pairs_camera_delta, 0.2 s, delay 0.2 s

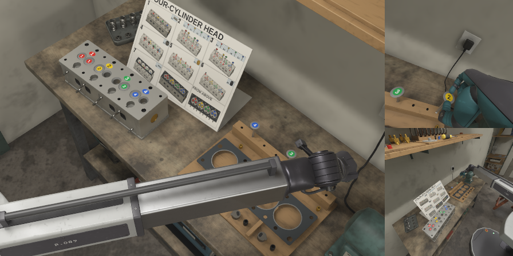R 364 118 1281, -9 42 90, 87 -41 28, 4, tips 18 30 104, 18 65 105, 7 32 73, -8 29 67, -17 30 59. Base. Camera 1274, 0 -58 -81

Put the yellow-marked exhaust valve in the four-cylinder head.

position x=-83 y=-52 z=+15 rotation rx=+0.0 ry=-1.0 rz=-0.8 grip=-4 thumb thumb_x=+0 thumb_y=+2 thumb_z=-1 index index_x=+1 index_y=-3 index_z=-2 middle middle_x=+0 middle_y=+0 middle_z=+1 ring ring_x=+0 ring_y=+0 ring_z=-2 little little_x=+1 little_y=+0 little_z=+1 | base forward=+0 left=+0 turn_left=+0.0
